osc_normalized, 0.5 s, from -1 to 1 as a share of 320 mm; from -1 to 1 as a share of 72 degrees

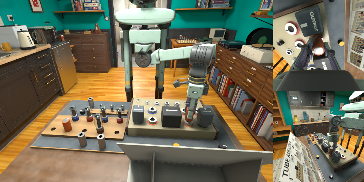R 691 193 129, 0 0 -100, 95 -31 0, 31. Base. Camera 1203 -14 514, -88 -4 -48, -4 100 -2

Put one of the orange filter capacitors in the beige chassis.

[0.000, 0.000, -0.043, 0.000, 0.000, 0.000, 1.00, 0.000, 0.000, 0.000]
